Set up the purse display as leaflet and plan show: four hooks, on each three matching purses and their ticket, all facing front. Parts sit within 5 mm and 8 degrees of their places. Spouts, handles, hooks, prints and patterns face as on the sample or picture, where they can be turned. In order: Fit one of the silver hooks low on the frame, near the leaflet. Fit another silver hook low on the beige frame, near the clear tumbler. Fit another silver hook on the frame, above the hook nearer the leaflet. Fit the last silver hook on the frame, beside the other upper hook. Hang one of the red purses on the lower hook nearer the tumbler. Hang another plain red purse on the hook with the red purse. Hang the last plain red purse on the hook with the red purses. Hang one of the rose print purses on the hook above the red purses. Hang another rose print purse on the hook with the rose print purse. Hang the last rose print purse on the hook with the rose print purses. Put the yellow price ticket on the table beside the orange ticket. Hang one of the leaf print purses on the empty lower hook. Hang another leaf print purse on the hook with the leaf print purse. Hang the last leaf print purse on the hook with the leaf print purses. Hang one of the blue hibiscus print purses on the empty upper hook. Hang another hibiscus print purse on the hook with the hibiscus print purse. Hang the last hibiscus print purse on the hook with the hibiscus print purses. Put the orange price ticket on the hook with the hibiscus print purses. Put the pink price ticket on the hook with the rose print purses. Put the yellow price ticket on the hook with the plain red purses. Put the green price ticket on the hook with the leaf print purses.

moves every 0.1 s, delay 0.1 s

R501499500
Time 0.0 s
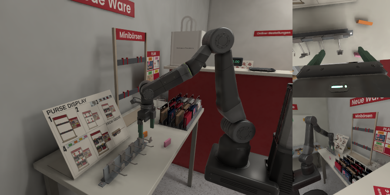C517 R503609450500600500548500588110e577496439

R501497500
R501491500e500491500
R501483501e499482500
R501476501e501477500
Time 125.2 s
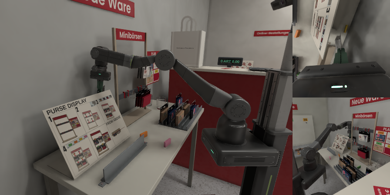C517 R431571500489599498401489504001e525519472

hold
R502500500
hold
hold
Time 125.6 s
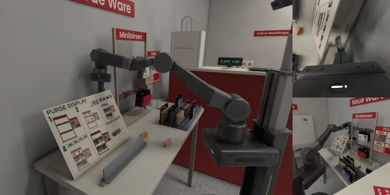C517 R432573501491600497400491502001e525520472

R502503501499499499500
R503507503499497498500
R504512506498496498500
R505515507498496498500
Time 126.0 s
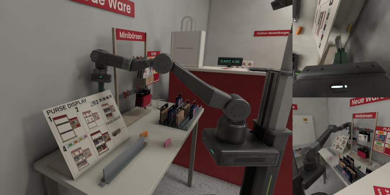C517 R432575502493600496400493500001e524523474

R505518508498497497500
R504518507497497498500
R503516505497498500500
R503514503498499500500
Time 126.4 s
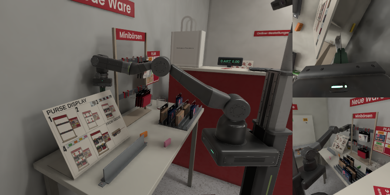C517 R434583506497600491400496495001e523526477

R502513500498500500500
R501514499498500501500
R501514499
R501514499499501501500
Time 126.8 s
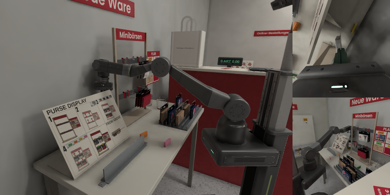C517 R434590506496599488400495495001e522526478

R500515498
R500515498
R501515498
R503516499502500499500
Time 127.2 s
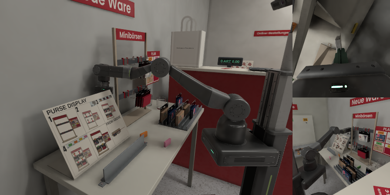C517 R433597506495599487400495496001e522528478

R503516501505500498500
R503517503507501497500
R504515505509503497500
R504513507511506496500
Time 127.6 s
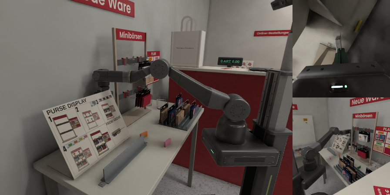C517 R434605507499600495400499497001e520530476

R503508505510509496500
R502504502509511497500
R501500498507513498500
R500499493504514499500
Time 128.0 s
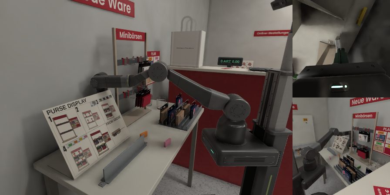C517 R435608509505599509401504511001e518533473

R497499490501515501500
R494499487500516503500
R490498483500515505500
R486497481499513507500
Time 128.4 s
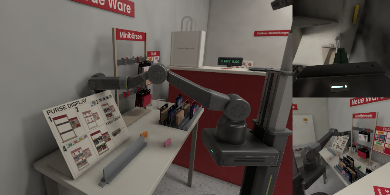C517 R432608504505599510406501534001e517535470

R485496480499510507500
R486496481498507506500
R488497480497504504500
R489498480496502503500
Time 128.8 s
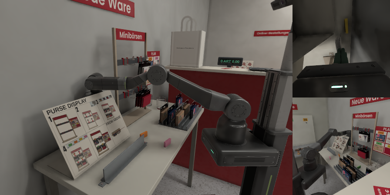C517 R426607496497600507412494547001e516536467

R490499479495500503500
R490498480496500503500
R490498480496500504500
R490499480495501504500
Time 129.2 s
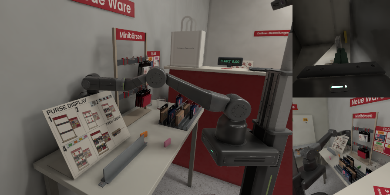C517 R420606487492600501413493548001e515539464

R491498482495502504500
R491497483495503504500
R491496483495505504500
R491495484495506504500
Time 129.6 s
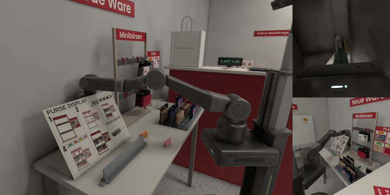C517 R416606479486599494415491552001e514540462

R492495485495505504500
R492495486495505504500
R493495487495504504500
R493496487495503504500
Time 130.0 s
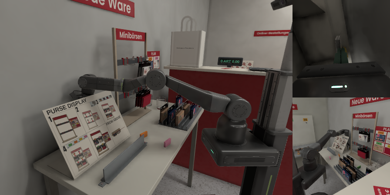C517 R411604473480597488420491560001e514540461

R493496488495503504500
R494496489495502504500
R494495490496500504500
R495496490496499504500
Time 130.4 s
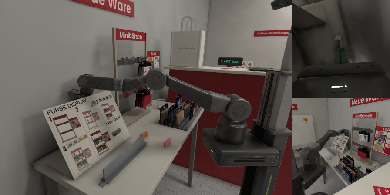C517 R408603468474595482423491563001e515539460

R495497490496499504500
R495497491497498503500
R495497492498497504500
R495498492498496504500
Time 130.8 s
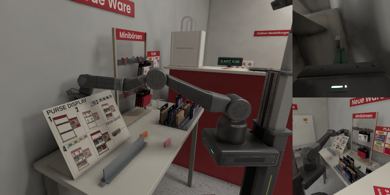C517 R405602464470592476422490561001e515540460

R496497494500495505500
R496499496503494505500
R497500499505495505500
R498502501506497504500
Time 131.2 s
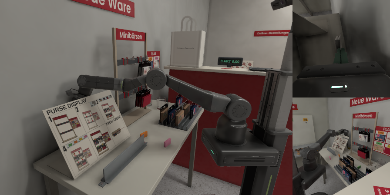C517 R403602462465590475418483555001e515539459

R500501501504498502500
hold
hold
hold
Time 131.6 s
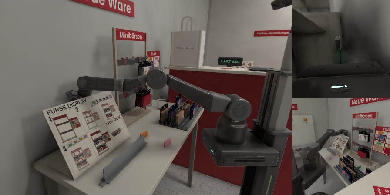C517 R402603462463591479417478552001e515538458

R503499503501500500500
R505500506501500499500
R506500508502500498500
R506500508
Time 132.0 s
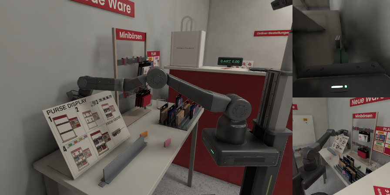C517 R403603464465591480417479551001e515538459

R506500508502500499500
R506499509503500499500
R506499508503500499500
R506499508502500499500
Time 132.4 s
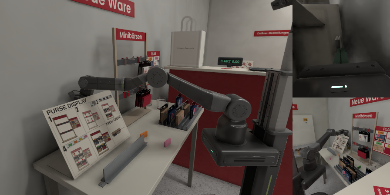C517 R405603468466593484416478550001e516536460

R506500509502500499500
R506501509502500499500
R506500508502500498500
R506500508502500498500
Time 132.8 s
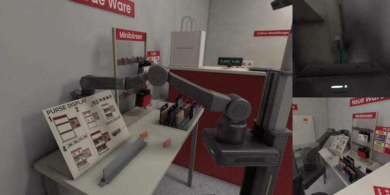C517 R407604472468594486416479550001e516535461

R506500509502500499500
R507500509502500499500
R507500508503500499500
R506500508503500499500
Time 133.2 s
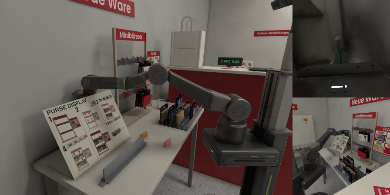C517 R410604476470595490416479549001e517533462

R506500508502500499500
R506500508502500499500
R506500508502499499500
R506501508502499498500
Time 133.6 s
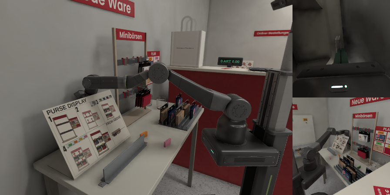C517 R412605479472596492415479548001e518532463

R506501509502500498500
R506501509503500499500
R506500509503500499500
R506500508502500499500
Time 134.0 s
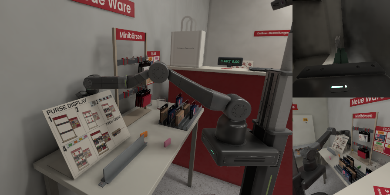C517 R414605483474596496414479547001e518531464

R506501508502500499500
R506500508502500499500
R505500508502500499500
R505500506502500499500
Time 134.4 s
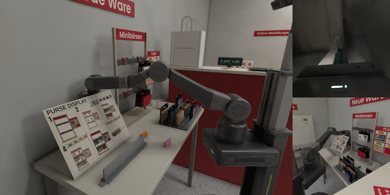C517 R416606487476597498414479546001e518531465

R503500503
hold
hold
hold
hold
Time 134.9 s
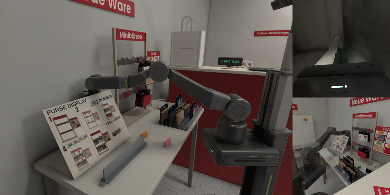C517 R416606488476597499414479546001e519531465

hold
R501498499
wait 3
R503499502501500500500
R505500505502500499500
R506500508502500499500
R506501509502500499500
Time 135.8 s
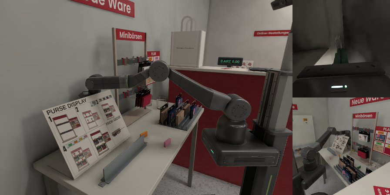C517 R417606489477597501414479546001e519530466

R506501509502500498500
R506501509502500498500
R506501509503500499500
R507500510503500499500
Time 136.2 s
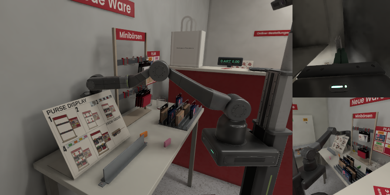C517 R419607493479598504413480545001e519530467

R507501509502500499500
R507502509502500498500
R507501509502500498500
R507500509502500498500
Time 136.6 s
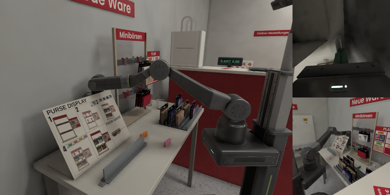C517 R422608498482598507413480544001e519529468

R507499509502500499500
R507499509502500499500
R507498509502500499500
R507498509501500499500
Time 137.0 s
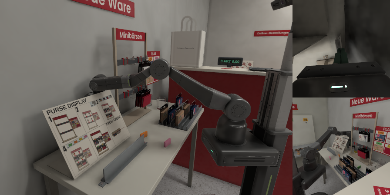C517 R424608502484598510412481544001e520528469

R507498509501500499500
R507498510502500498500
R507498509
R507499509501499499500
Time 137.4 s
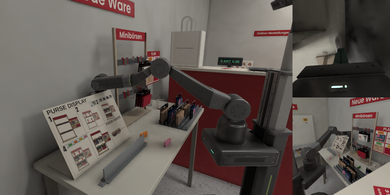C517 R427608506486598512412482543001e521527471

R507498510502499499500
R507498510502500499500
R507499509
R507499509501500499500
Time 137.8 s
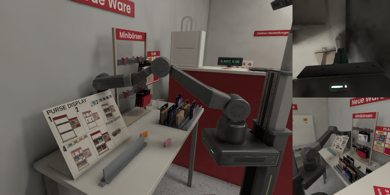C517 R430608510487598514411482542001e522526473

R506498508502500499500
R505498506
R503499503
hold
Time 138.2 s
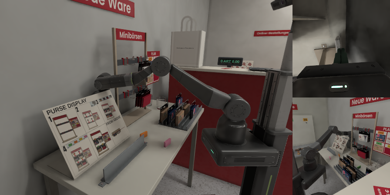C517 R432608514488598515411483542001e522525474

hold
hold
R499498496499500500500
R498497492498500500500
R502498488497499497500
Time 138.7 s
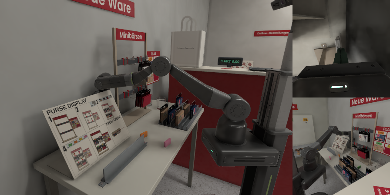C517 R431608513488598514411483542001e522526474

R507499487497497492500
R508499490498493489500
R508500493499489488500
R507501496500486490500
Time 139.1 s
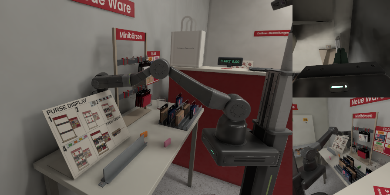C517 R433607508500599510407496536001e519532473

R505500499500484494500
R504499502498483498500
R503498503496483500500
R502496500492486502500
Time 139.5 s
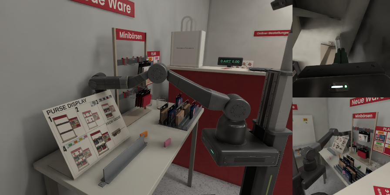C517 R435608508505599509401504512001e518533474

R500493495489489504500
R499486490487492505500
R499481488487495505500
R498478491489498504500
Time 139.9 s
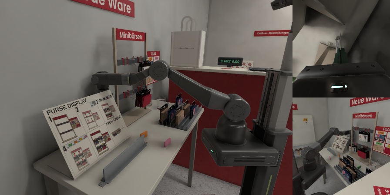C517 R434604506499600492400499496001e521529477

R498477495492500503500
R500478498496501502500
R501478501
R502479501501500500500
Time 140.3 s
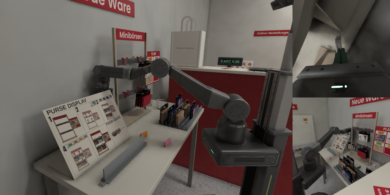C517 R433595504495598483400494496001e522527479

R503480501502499499500
R503481500502499499500
R502481500502500499500
R501481497503501500500
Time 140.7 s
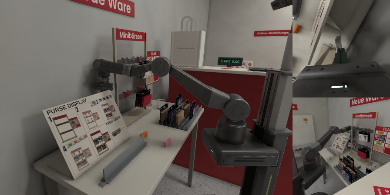C517 R434586505496599485400495495001e522527478

R499480494504502500500
R498477491505503502500
R497477490506504503500
R497475489506506504500
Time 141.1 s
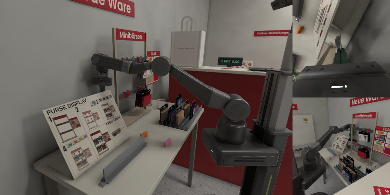C517 R433577503494599491400494499001e524523474

R495475489505507506500
R495475488504507507500
R496476488503507507500
R497476487503507507500
